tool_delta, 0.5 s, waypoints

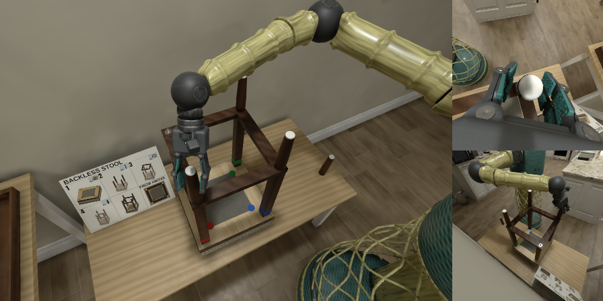R -84 563 315, -3 85 -53, -99 3 11, 51. Base. Camera 1181, 1 80 60, 100 -1 0

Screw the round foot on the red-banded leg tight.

R495500497498444500500 B500500500
